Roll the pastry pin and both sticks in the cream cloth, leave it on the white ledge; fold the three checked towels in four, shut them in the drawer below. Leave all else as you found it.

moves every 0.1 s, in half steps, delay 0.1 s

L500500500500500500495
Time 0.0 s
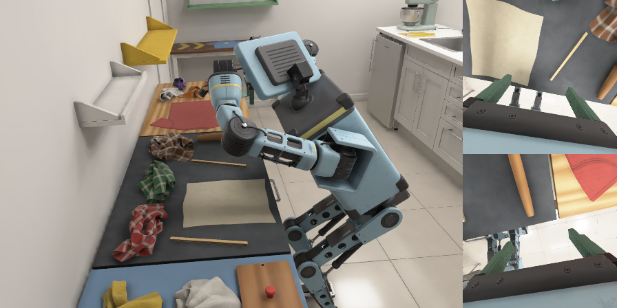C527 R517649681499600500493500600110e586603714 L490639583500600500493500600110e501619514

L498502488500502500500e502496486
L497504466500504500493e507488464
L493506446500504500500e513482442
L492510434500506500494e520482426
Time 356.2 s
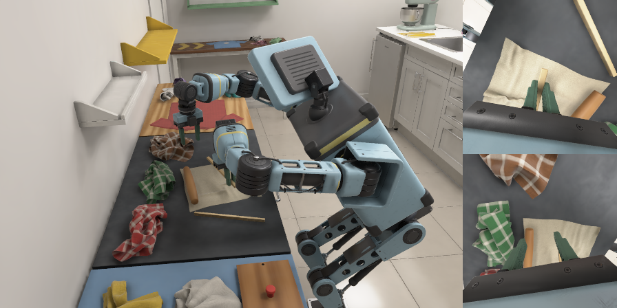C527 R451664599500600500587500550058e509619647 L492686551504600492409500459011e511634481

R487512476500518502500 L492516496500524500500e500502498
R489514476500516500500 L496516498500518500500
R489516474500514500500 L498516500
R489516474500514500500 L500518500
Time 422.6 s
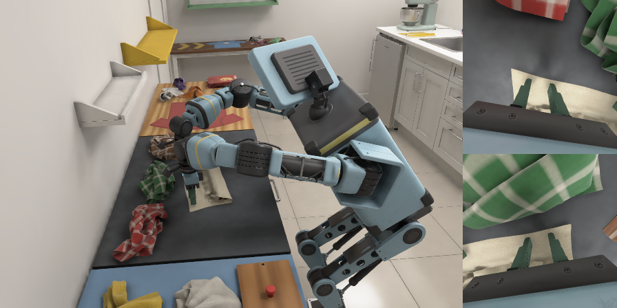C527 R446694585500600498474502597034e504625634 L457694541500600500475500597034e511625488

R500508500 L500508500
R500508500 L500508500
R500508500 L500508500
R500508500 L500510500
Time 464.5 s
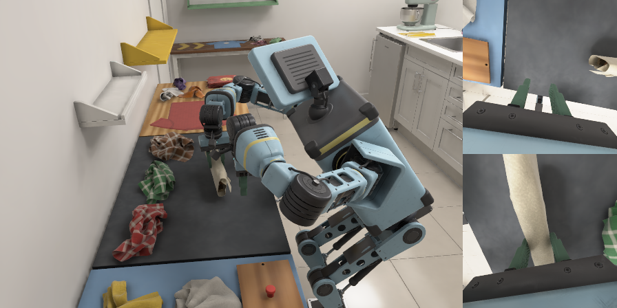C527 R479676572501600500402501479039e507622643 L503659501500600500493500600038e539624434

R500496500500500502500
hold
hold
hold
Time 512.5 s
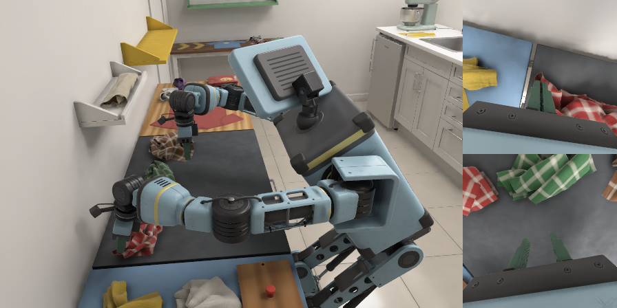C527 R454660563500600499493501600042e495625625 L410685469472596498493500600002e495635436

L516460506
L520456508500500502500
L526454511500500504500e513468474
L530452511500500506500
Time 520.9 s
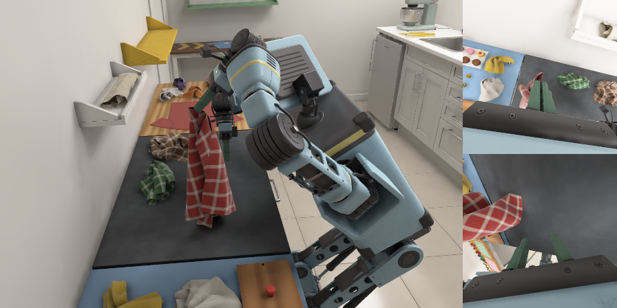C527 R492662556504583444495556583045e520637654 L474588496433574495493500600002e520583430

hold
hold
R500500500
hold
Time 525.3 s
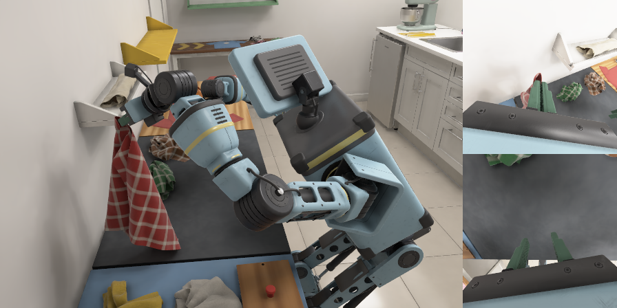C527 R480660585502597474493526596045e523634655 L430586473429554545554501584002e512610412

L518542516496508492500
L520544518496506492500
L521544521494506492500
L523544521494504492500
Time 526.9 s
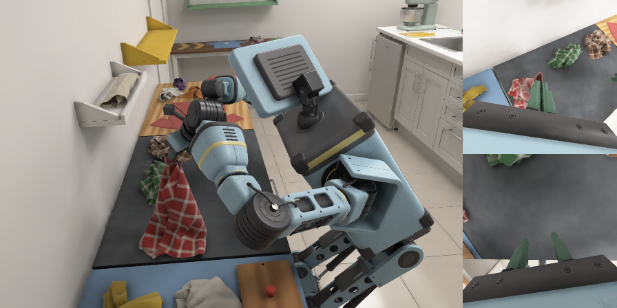C527 R480660585502597474493526596045e523634656 L454625495449576540562500578002e511619410

L537544533494502492500
L537546533494502492500
L537544535494504492500
L535542533494504492500
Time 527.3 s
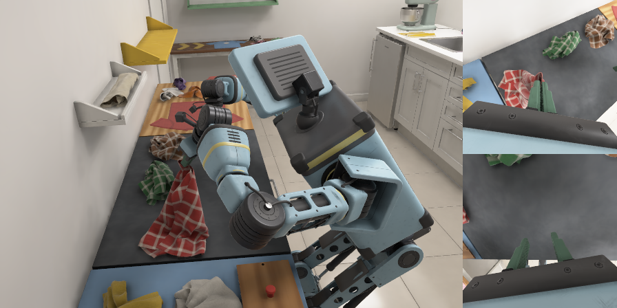C527 R480660585502597474493526596045e523634655 L464636503455581537564500577002e508621413

L535542533494502492500
L535544531492502490500
L533544531492502490500
L533544531492500490500
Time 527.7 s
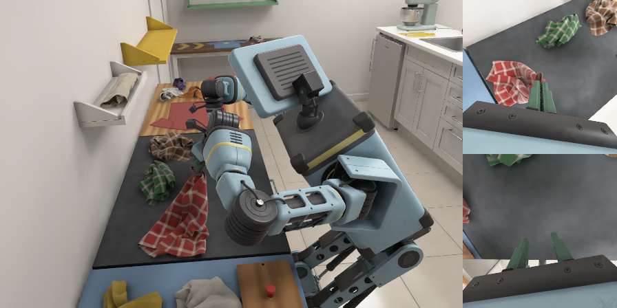C527 R480660585502597474493526596045e523634655 L470645509461585534565500576002e505622418

L535544531492500492500e485498526
L535544531492500492500
L535544533492502490500
R500500500 L535546533492502490500
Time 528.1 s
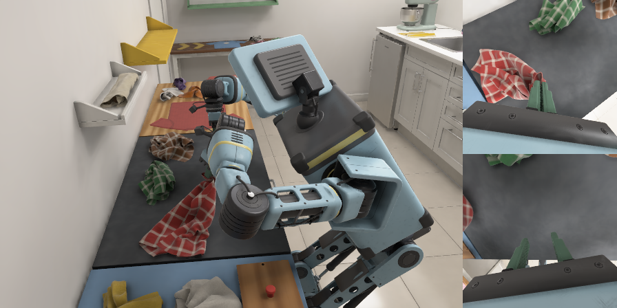C527 R480660585502597474493526596045e523634656 L478655516466590528565500576002e501622425

L535546533492500490500
L535546533492500490500
L535544533492500490500
L533542531492500490500
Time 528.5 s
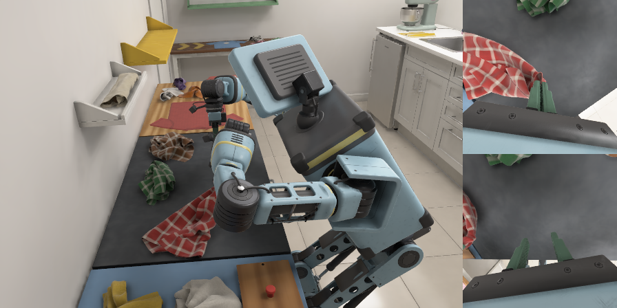C527 R480660585502597474493526596045e523634655 L486665523473594523565500576002e497625435

L533542531492500492500
L533542531492500492500
L531540529492500490500
L529538527492500490500
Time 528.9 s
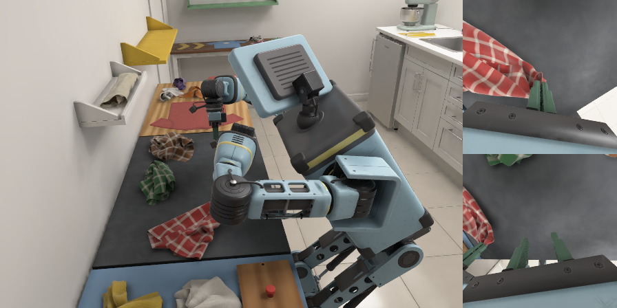C527 R480660585502597474493526596045e523634655 L493674530480597517565500576002e494628445

L529534527494500490500
L529534525494500492500
L527532525494500494500
L527530525494502494500e497506540
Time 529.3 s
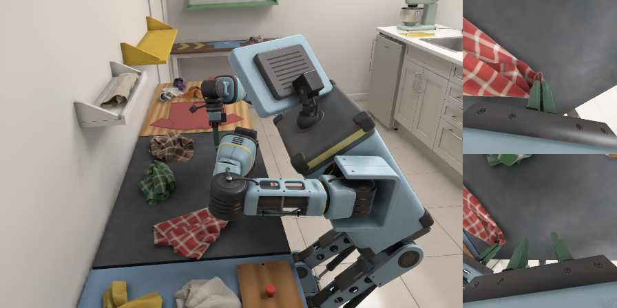C527 R480660585502597474493526596045e523634655 L500682536486598511565500576002e492631454

L527532525496500494500
L525530523496500494500
L523526521
L520520516496500496500
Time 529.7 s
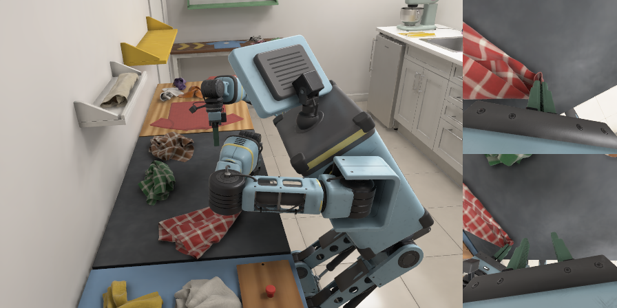C527 R480660585502597474493526596045e523634655 L506689541491599508565500576002e492634461

L514516512496500496500
L508508506498500496500
hold
hold
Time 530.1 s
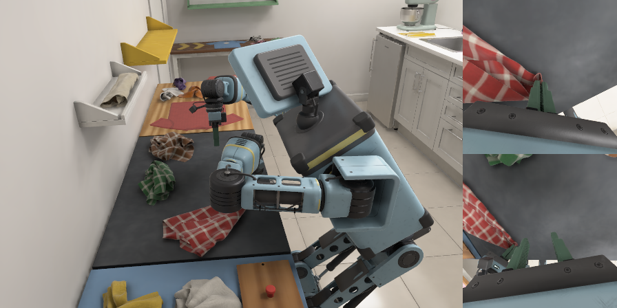C527 R480660585502597474493526596045e523634655 L508691543493600506565500576002e492635464

hold
hold
R494500488502500500500
R487502474e474488483
R481502462504500500500e465486473
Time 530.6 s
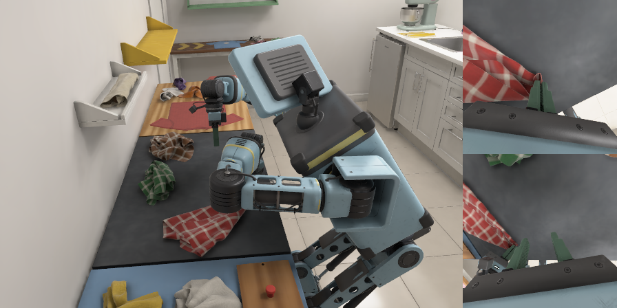C527 R479660583502597475493525597045e520633654 L508691543493600506565500576002e492635464

R477500455504500500497
R475502449504500500500
R473504443
R470504439502500502500
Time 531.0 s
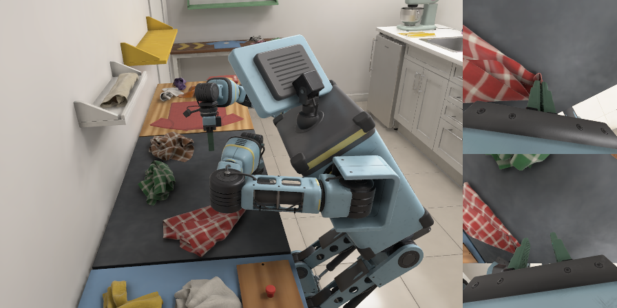C527 R474660573502597478493522597042e509631645 L508691543493600506565500576002e492635464

R470504435504500502500
R470504433
R472504431502500500500
R472506431504500500500
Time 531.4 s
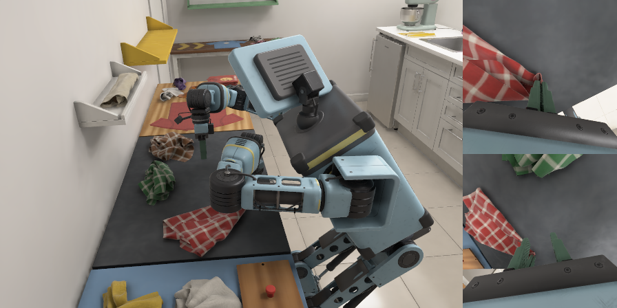C527 R467661558502598480493520598042e498630632 L508691543493600506565500576002e492635464

R474506433504500502500e464486437
R476506435
R478504439502500502497
R478508439504500500500
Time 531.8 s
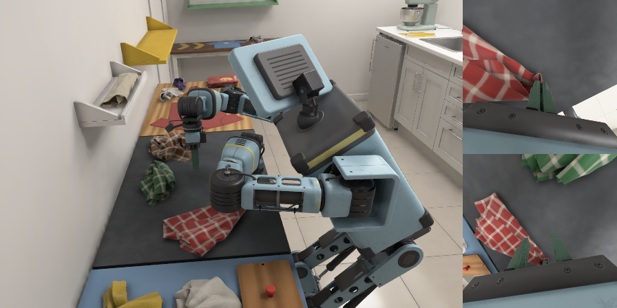C527 R461662544502598482493518598040e491628618 L508691543493600506565500576002e492635464

R478510435504500502500
R480514431504500502500
R482516430
R482518430502500500500e484496426
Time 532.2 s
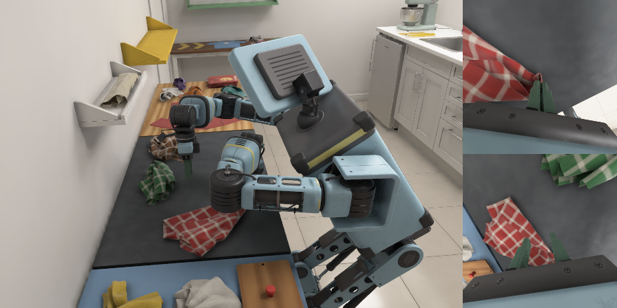C527 R456665529502599485493515599039e486628603 L508691543493600506565500576002e492635464

R480518429504500502500e490496428
R482516432504500502500e492500424
R484518436504500502497e498500432
R487520444504500502497
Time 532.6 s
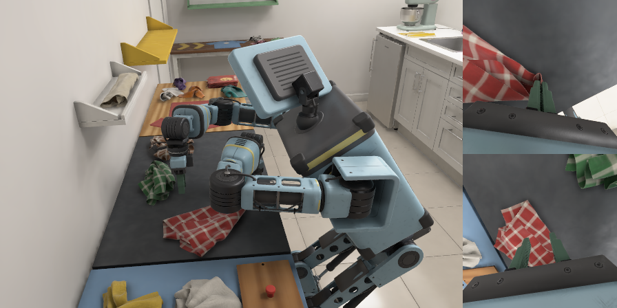C527 R452669513501599488493512599039e484628586 L508691543493600506565500576002e492635464

R489516452
R491512462502500500500
R493508474504500500500
R496504486
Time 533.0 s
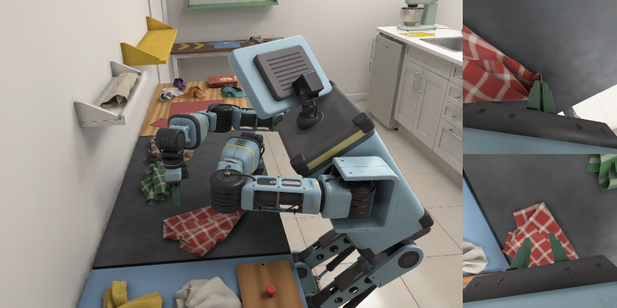C527 R450672504501600491493509599036e484629575 L508691543493600506565500576002e492635464

hold
hold
R502514496502512502507
R504530490504524502513
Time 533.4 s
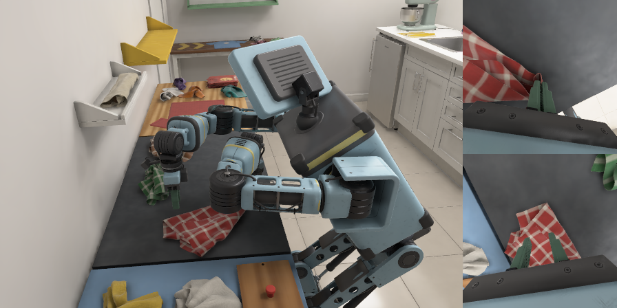C527 R449673503501600492494508600036e484629574 L508691543493600506565500576002e492635464

R506540486506528500500
R506544486506528500505
R506544488506528500500
R504538490504524502500
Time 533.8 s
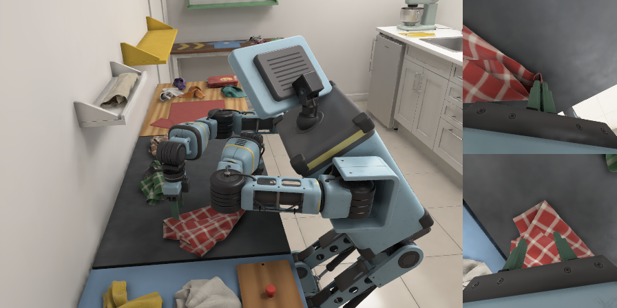C527 R451682500500600496516504599054e485633569 L508691543493600506565500576002e492635464

R502534494502514502500e500510490
R502530496e500510496
R502524496e500510498
R502524496
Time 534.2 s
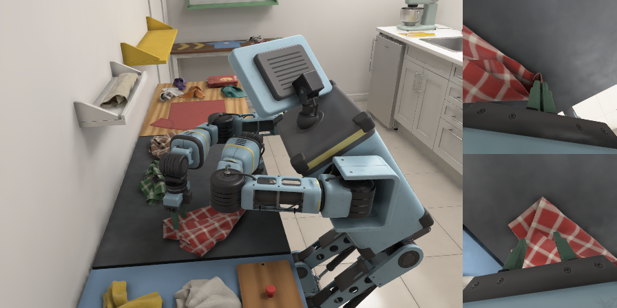C527 R451689498499600498525502597054e485636568 L508692543493600506565500576002e492635464

R502518498
R502514500
hold
hold
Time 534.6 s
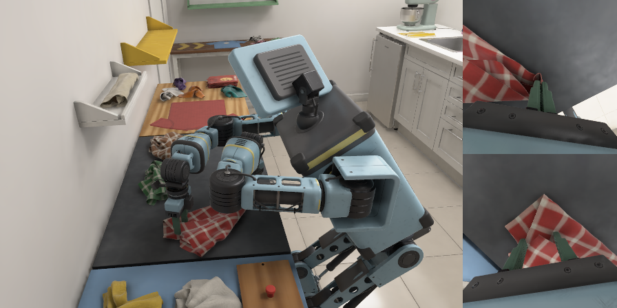C527 R452693498499600498524502597054e485637568 L508691543493600506565500576002e492635464

hold
R500500500500500500492
hold
hold
hold
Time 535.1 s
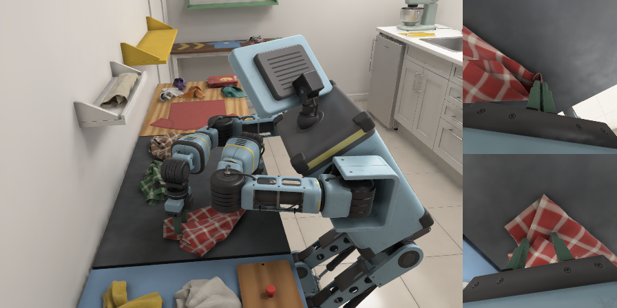C527 R452693498499600498524502597046e485637568 L508691543493600506565500576002e492635464

R500500500500500500492
hold
hold
hold
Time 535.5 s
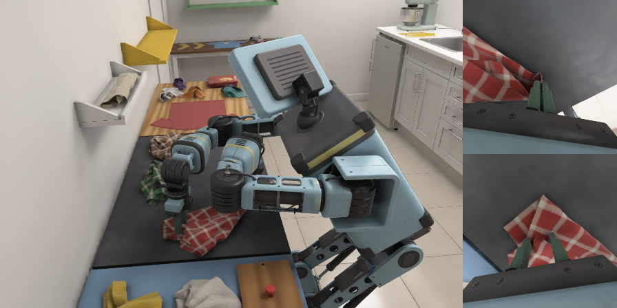C527 R452693498499600498524502597038e485637568 L508691543493600506565500576002e492635464

R500500500500500500492
hold
hold
hold
R498500500500500500492
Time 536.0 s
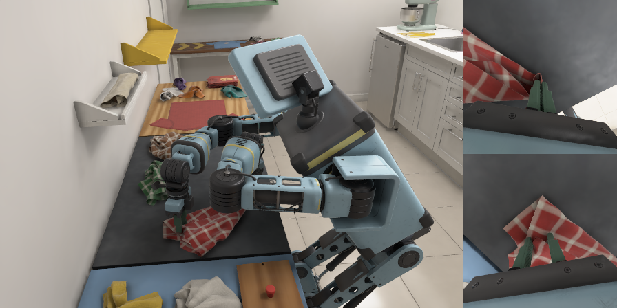C527 R452693498499600498524502597023e485637568 L508691543493600506565500576002e492635464

hold
hold
hold
R500500500500500500492
hold
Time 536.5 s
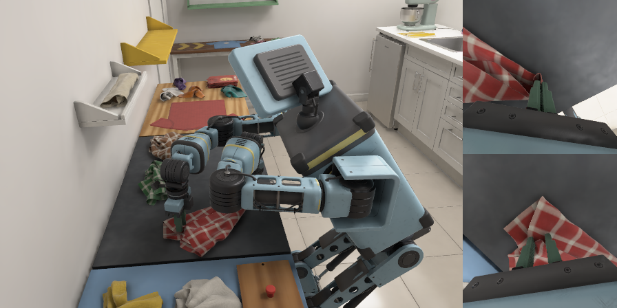C527 R452693498499600498524502597015e485637568 L508691543493600506565500576002e492635464

hold
hold
R500500500500500500493
R500500500500500500493
R500500500500500500495
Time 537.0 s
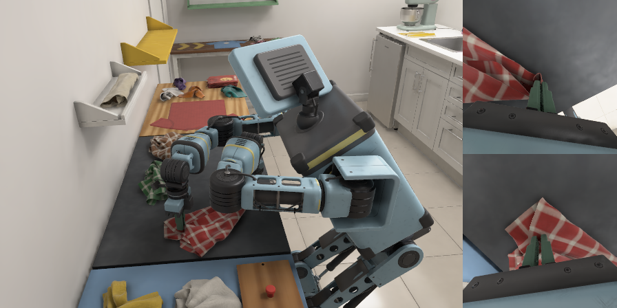C527 R452693498499600498524502597004e485637568 L508691543493600506565500576002e492635464

hold
hold
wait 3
B496500500
B485500500
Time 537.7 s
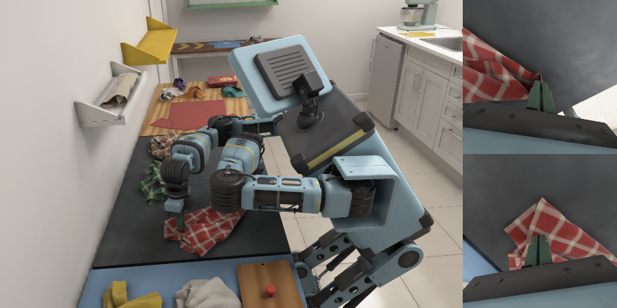C527 R452693498499600498524502597002e485637568 L508691543493600506565500576002e493635464

B474500500
B471500500
R504498498 B481500500
hold
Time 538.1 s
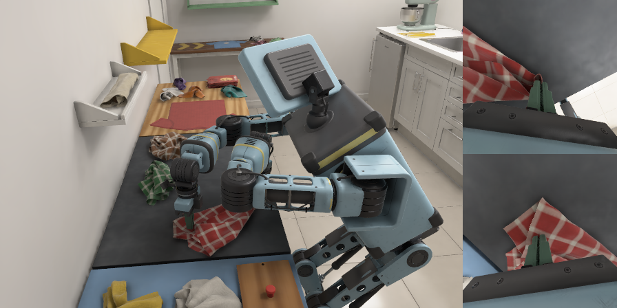C527 R464692498498600498524502597002e496637569 L521691544493600506565500576002e503635465

hold
hold
hold
hold
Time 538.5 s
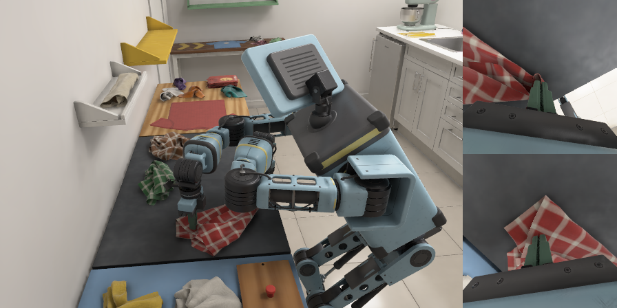C527 R462693498499600498525502597002e495637569 L519692544494600506565500576002e503635465

hold
hold
hold
hold
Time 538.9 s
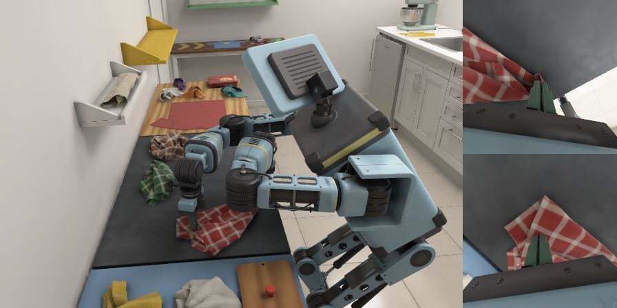C527 R462693498499600498524502597002e495637569 L519691544493600506565500576002e503635465

hold
R498498500 L500498498
R494490500500504504500 L500490494502506500500
R488480500500508506500 L498480486504512500500
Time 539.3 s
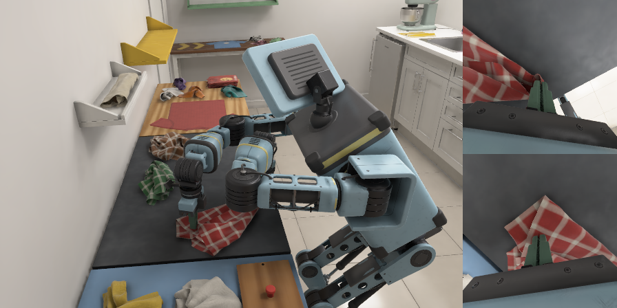C527 R462692498498600498526502597002e496637569 L519691543494600507567499575002e503635464

R482470502500508506500 L496472480506514500500
R480464502500508508500 L497466476506514498500
R478458503498510508500 L497460470504514498500
R474454503498510508500 L495456466504512500500
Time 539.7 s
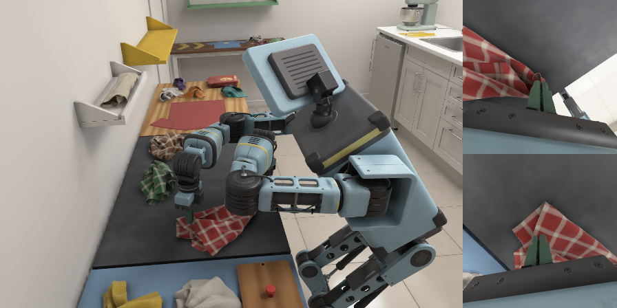C527 R458685499493600498531504595002e496633569 L518684539495599511573496568002e503632455

R474450503500510506500 L495454464504512500500
R476448503500510506500 L493452462504514498500
R476450505500508508500 L491452462504514498500
R476450505500508508500 L493452462504514500500
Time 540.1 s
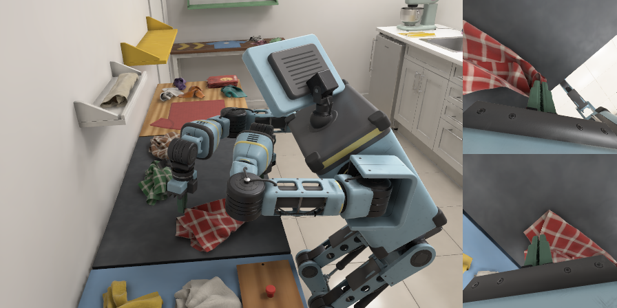C527 R451673500487599498538507592002e497627567 L516672529497599515581493559002e504629445

R480452504498510508500e506468492 L493454462504512500500
R482454504498510508500 L491456462506510498500
R482456506494510508500 L491458462508506500500
R482456506490512508500 L489458460508502500500
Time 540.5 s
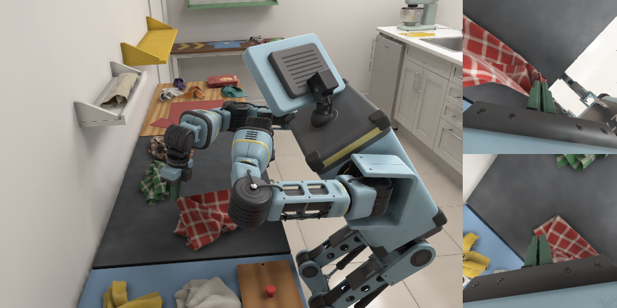C527 R448664501482598498544510589002e498621567 L515664522499598520585491552002e508627434

R484454506490512508500 L487454458508500500500
R484452506490512508500 L485452456510500500500
R484448506488512508500 L483450454510500500500
R484448508488512508500 L481448452508500500500
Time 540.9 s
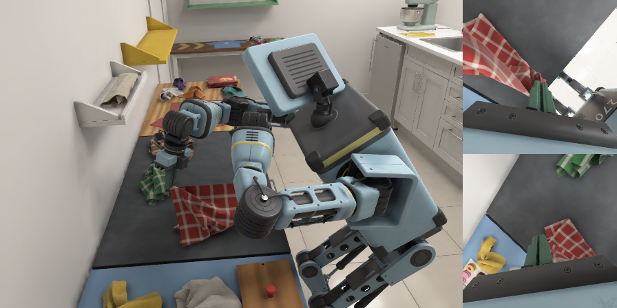C527 R444653502476597492551520584002e498617570 L512653512498596527585487551002e512626422

R484448508490512508500e508474512 L479448449508500502500
R484450508490512508500e508472510 L479448447510500502500e531492451
R484448508490512508500 L479448447510500500500e531492457
R484448510488512508500 L479448449510500500500e529496461
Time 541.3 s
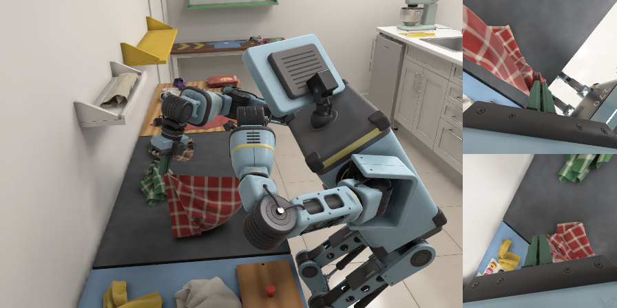C527 R440641504469594486557530577002e500611572 L507641501498594534585484550002e519624412

R486452510488512508500 L479452449510500500500e527498467
R486450510490512510500 L479452449508500500500e525496471
R488452508490512508500 L479452451508500500500e523496475
R488454508490512508500 L479454453510500500500
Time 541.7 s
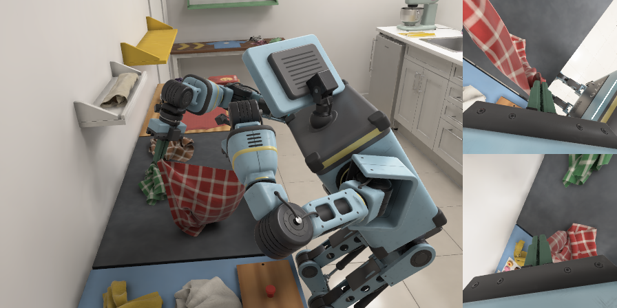C527 R437630506462591482561540568002e501607574 L503630490498591541585481549002e525624405

R488458510490512508500 L479458455510498502500
R488458510488512508500 L481460458508498502500
R488462508488512510500 L483462462508500500500
R490466506490512510500 L485466466510500500500
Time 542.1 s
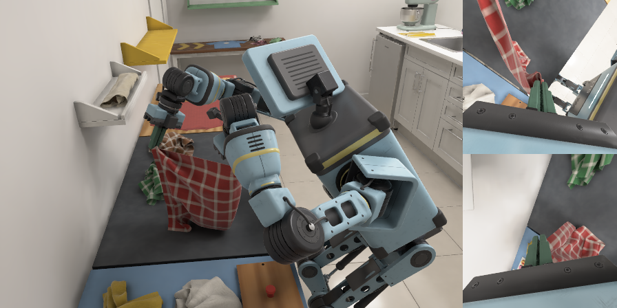C527 R435621508455587478565549559002e502604576 L498621480496588548585478548002e528623402

R492472506490512508500 L485470470510500500500
R492474506488512508500 L487476472510500500500
R492478506488512508500 L491480480510500500500
R494484504490512508500e502490516 L494486486508500500500
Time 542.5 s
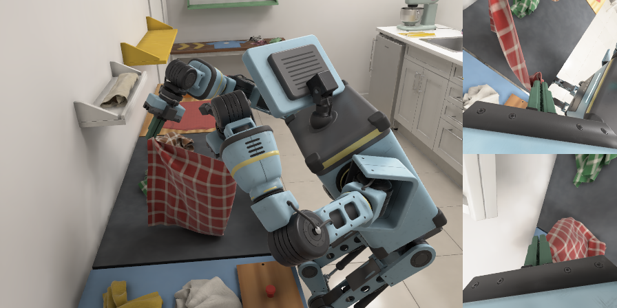C527 R433614509448582475566557548002e502603579 L495614474496584555585474545002e530624400

R496492504494508506500 L498492490
L500498496
R496502502
hold
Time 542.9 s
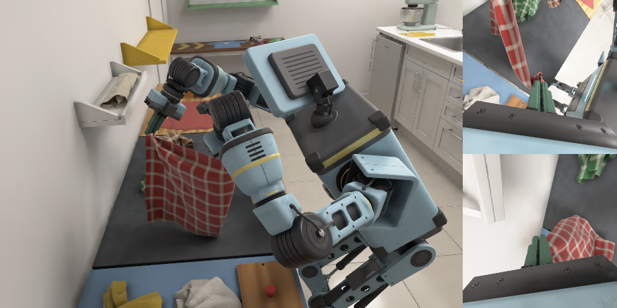C527 R433613509445579474567561543002e503602581 L494613472496582557585473544002e531624399

hold
hold
hold
hold
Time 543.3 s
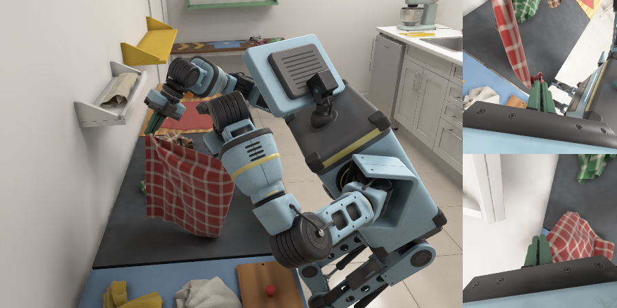C527 R433613509445579474567561543002e503602580 L494613472496582557585473544002e530624399

hold
hold
hold
hold
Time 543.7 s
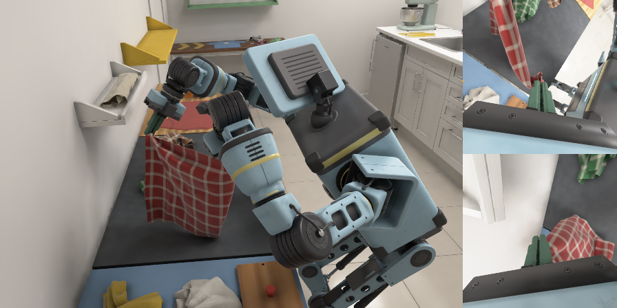C527 R433613509445579474567561543002e503602580 L494613472496582557585473544002e530624399

hold
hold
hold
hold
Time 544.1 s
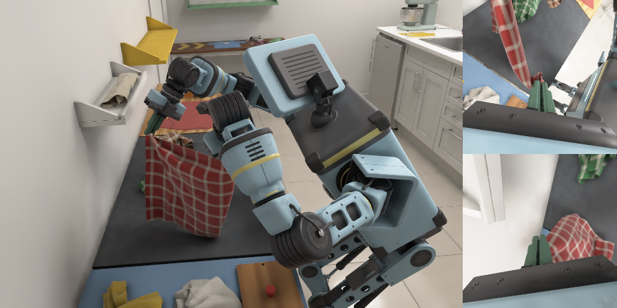C527 R433613509445579474567561543002e503602580 L494613472496582557585473544002e530624399

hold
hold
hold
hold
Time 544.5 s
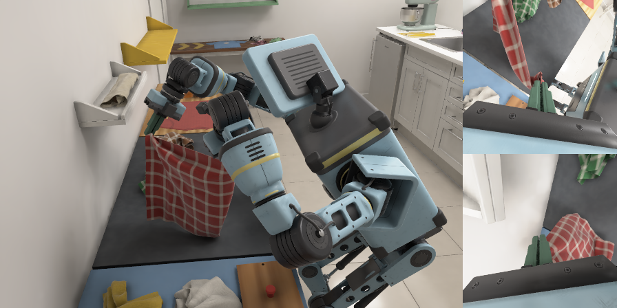C527 R433613509445579474567561543002e503602580 L494613472496582557585473544002e530624399

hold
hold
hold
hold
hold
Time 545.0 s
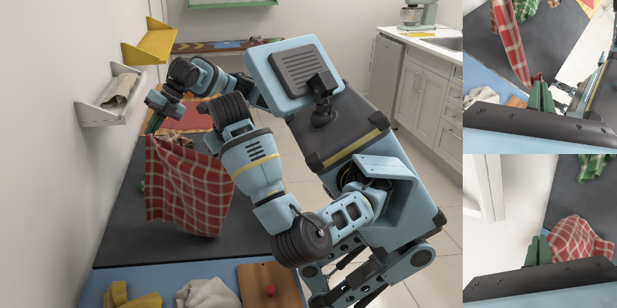C527 R433613509445579474567561543002e503602580 L494613472496582557585473544002e530624399

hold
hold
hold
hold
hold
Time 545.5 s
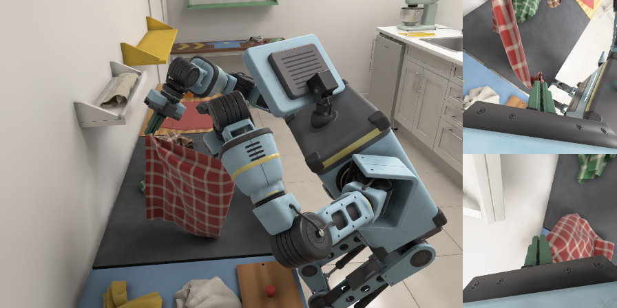C527 R433613509445579474567561543002e503602580 L494613472496582557585473544002e530624399

B499496500
B496490500
B492483500
B489476500
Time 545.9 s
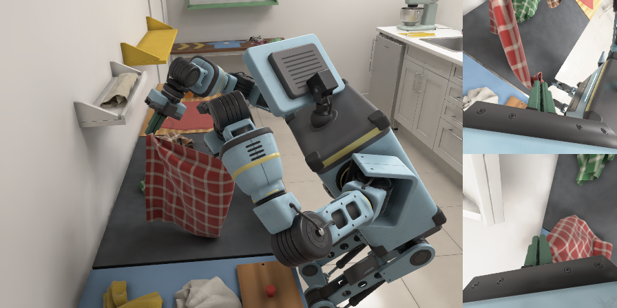C527 R434613513445579474567560544002e504602584 L495613476496582557585473544002e532624403

B486471500
B485469500
B486468500
B487470500
